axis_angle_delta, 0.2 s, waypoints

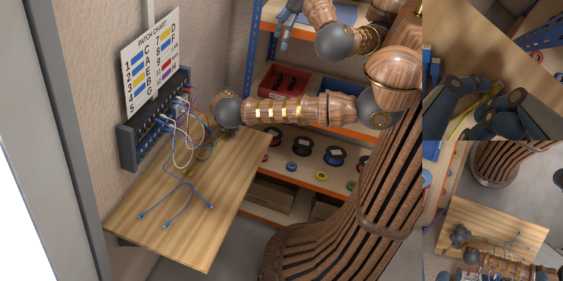R 356 -166 592, -19 15 -97, 43 90 5, 195, tips 0 -118 175, 118 0 175, 0 125 171, -125 0 171. L 627 -216 30, 5 -35 -94, -17 -93 33, 0, tips 0 -21 148, 18 0 179, 0 24 104, -17 0 179. Base. Camera 266 1226 1254, 22 -72 -66, -94 -34 5

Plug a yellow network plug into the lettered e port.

right position: 0.0 -0.1 0.0; rotation: -0.44 -0.66 -0.61 0.9; thumb: 0.0 -0.1 0.0; index: 0.0 0.0 0.0; middle: 0.0 0.0 0.0; ring: 0.0 0.0 0.0
left position: 0.3 0.3 -0.3; rotation: -0.84 0.44 -0.32 13.3; thumb: 0.0 -0.5 -0.8; index: 0.0 0.0 0.0; middle: 0.0 0.0 0.6; ring: -0.1 -0.1 0.0
base: 0.0 0.0 0.0
